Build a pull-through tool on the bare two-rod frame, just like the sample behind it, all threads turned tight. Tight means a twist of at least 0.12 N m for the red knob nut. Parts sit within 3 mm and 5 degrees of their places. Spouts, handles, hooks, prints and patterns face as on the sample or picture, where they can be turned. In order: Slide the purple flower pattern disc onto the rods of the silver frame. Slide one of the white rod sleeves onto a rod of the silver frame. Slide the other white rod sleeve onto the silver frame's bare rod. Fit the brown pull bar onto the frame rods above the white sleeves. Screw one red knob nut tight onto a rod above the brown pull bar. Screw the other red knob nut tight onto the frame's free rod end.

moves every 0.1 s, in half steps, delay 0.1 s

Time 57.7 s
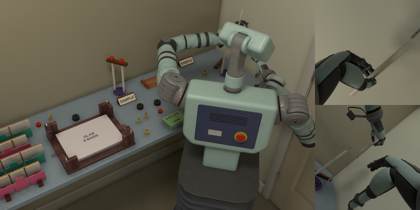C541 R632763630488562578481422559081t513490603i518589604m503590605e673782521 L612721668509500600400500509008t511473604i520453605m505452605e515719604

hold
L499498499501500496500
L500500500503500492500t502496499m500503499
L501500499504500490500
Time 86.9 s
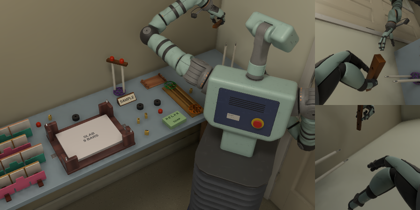C541 R629760629499539592485409538081t513490603i518589604m503590605e676793525 L578711649523589540407509535009t513477604i513447605m505462553e495707610

B488508500
hold
hold
hold
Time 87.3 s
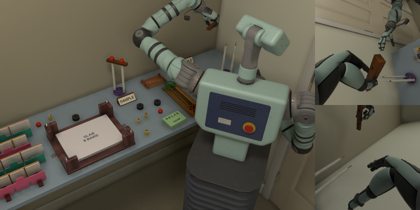C541 R625761627499539592485409539081t513490603i518589604m503590605e669792521 L575712647523589540407508535009t513477604i513447605m505462553e489707607

hold
hold
hold
hold
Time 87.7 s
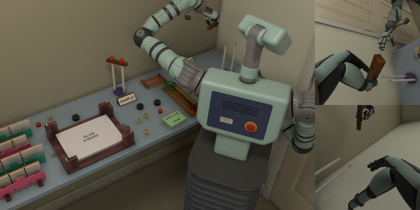C541 R624761626499539592485409538081t513490603i518589604m503590605e669793521 L574712646523589540407509535009t513477604i513447605m505462553e489707606

hold
hold
L489488497503498506500
L472480497505498514500
